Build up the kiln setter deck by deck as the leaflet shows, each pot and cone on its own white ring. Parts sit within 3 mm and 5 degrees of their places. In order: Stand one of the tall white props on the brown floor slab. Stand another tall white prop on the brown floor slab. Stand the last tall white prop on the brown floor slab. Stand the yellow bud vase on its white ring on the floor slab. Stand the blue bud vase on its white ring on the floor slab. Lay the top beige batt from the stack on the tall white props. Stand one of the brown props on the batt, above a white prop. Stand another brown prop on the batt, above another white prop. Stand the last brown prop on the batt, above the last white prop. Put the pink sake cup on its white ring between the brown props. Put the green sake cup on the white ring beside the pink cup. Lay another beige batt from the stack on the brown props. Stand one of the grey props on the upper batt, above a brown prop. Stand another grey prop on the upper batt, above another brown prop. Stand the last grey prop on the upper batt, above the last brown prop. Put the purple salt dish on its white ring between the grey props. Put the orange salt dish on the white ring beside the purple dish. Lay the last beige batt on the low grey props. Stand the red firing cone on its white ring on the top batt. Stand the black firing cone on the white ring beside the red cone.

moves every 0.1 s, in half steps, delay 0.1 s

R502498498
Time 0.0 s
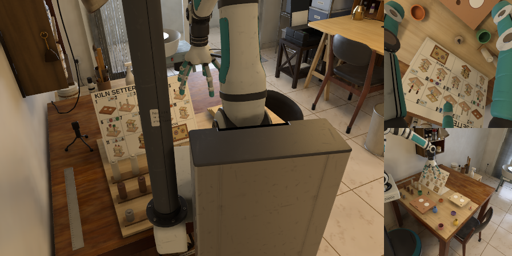C535 R503628506500600500401500490158t500410647i585472647m553573647r447573647l415472647e520518417

B500497502
B499488507
B498475515
B497463522
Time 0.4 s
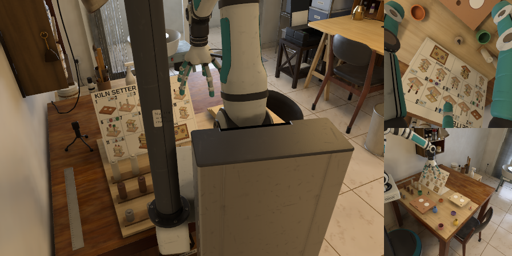C535 R504628505501600500401501488158t500410647i585472647m553573647r447573647l415472647e525518417

B497453528
B497445533
B497440537
B496437539
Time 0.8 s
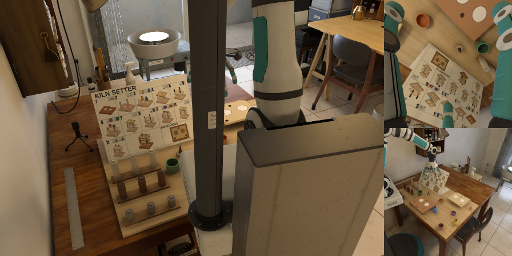C535 R516628504500600500402500478158t500410647i585472647m553573647r447573647l415472647e543518418

B496437539
B497439538
B497443535
B497450530
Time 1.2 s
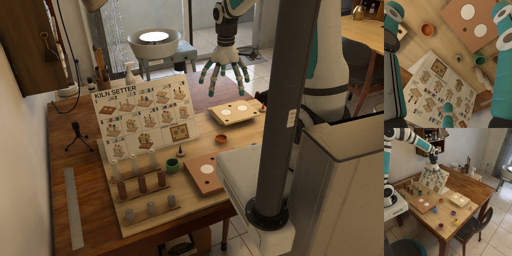C535 R528628504500600500405500468158t500410647i585472647m553573647r447573647l415472647e565518421

B497460524
B498471518
B499483511
hold
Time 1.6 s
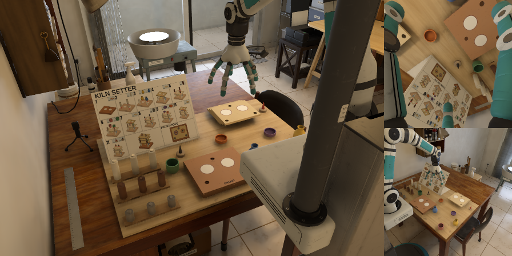C535 R535628504500600500407500462158t500410647i585472647m553573647r447573647l415472647e575518424

hold
hold
hold
R506498499
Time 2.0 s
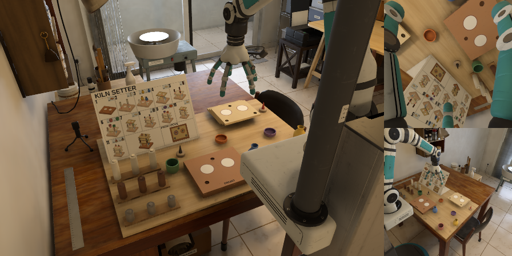C535 R534628504500600500407500462158t500410647i585472647m553573647r447573647l415472647e575518424

hold
hold
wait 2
R502506498e500508500
R502522498e500524500
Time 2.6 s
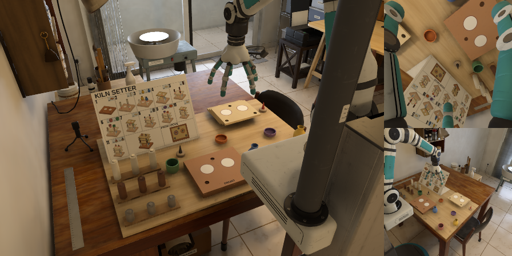C535 R534628504500600500407500462158t500410647i585472647m553573647r447573647l415472647e575519424

R504536499e500538500
R504542499e500544500
R502540498e500544498
R502528498e500532498
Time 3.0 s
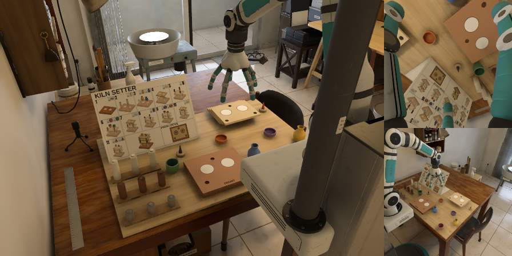C535 R534637504500600500407500462158t500410647i585472647m553573647r447573647l415472647e575527424

R502510498
hold
hold
hold
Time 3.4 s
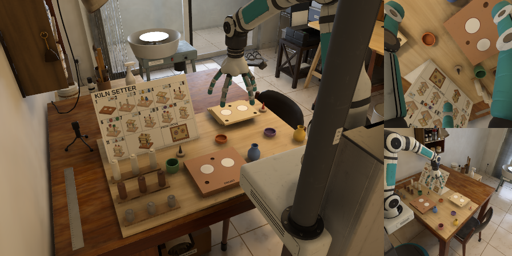C535 R534639504500600500407500462158t500410647i585472647m553573647r447573647l415472647e575529424

hold
R477502492t500502500i498501500m499498500r501498500l502501500
R450506485t500505500i495502500m497496500r503496500l505502500
R426516481t500508500i492503500m495493500r505493500l508503500
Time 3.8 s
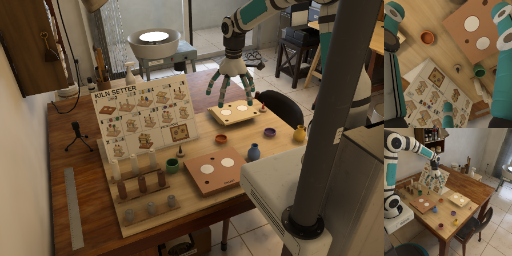C535 R529640503500600500407500462158t500413647i583473647m551570647r449570647l417473647e574529425

R414526479t500510500i491503500m494492500r506492500l509503500
R409536476t500510500i490503500m494492500r506492500l510503500
R409538476t500507500i490503500m494492500r506492500l510503500
R411538477t500505500i490503500m494492500r506492500l510503500
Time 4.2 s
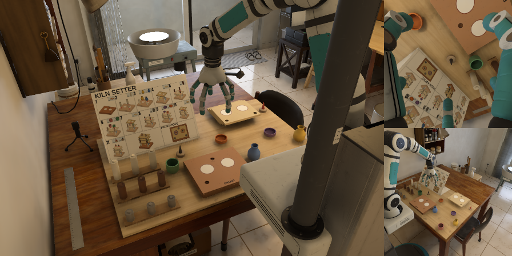C535 R509647498501600500407501462133t500425647i571477647m544560647r456560647l429477647e564533430

R412538479t500505500i490503500m494491500r506491500l510503500
R413540477t500506500i490503500m494491500r506491500l510503500
R413540477t500507500i490503500m494491500r506491500l510503500
R413540477t500508500i489504500m493491500r507491500l511504500
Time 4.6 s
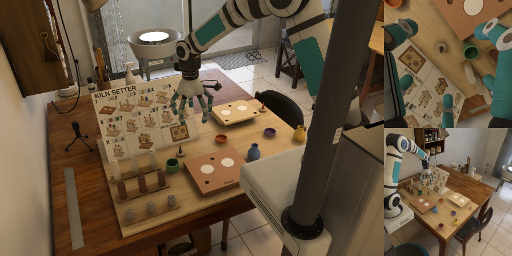C535 R490656494501600500407501462111t500432647i559481647m536550647r464550647l441481647e552539435

R412542479t500509500i489504500m493491500r507491500l511504500
R410542479t500509500i489504500m493491500r507491500l511504500
R413542477t500509500i489503500m493491500r507491500l511503500
R415540477t500508500i489503500m493491500r507491500l511503500
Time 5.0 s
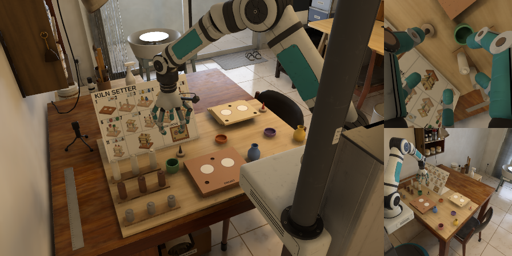C535 R470666489501600500407501462086t500443647i546485647m528539647r472539647l454485647e539548438

R419538478t500509500i489503500m493490500r507490500l511503500
R434532483t500510500i489504500m493490500r507490500l511504500
R453524488t500511500i494502500m497495500r503495500l506502500
R477510492t500511499i494502499m497495499r503495499l506502499
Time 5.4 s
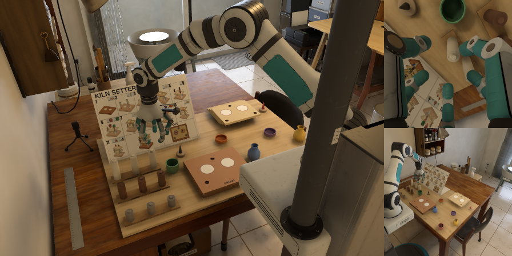C535 R455673486501600500407501462061t500456647i533489647m521528647r479528647l467489647e529558439

Rt500511499m498497499r502497499
R502496498t500506500
Rt500505500
Rt500502500
